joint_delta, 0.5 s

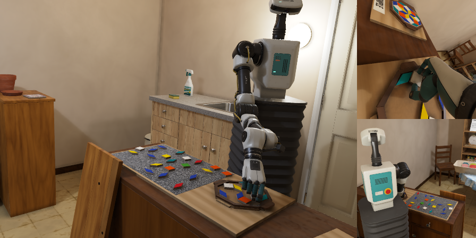R joints 26 2 62 -6 -51 12, 590 -261 26, 0 0 -100, 99 -17 0, 18, tips 17 24 107, 17 69 107, 7 45 63, -10 42 56, -22 42 51. Torso joints 447. Base. Camera 1486 -641 496, -97 10 -21, 8 99 7

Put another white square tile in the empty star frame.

R502499488496509505485t500502500i501496499m500500500r500500500l500500500 B500500500
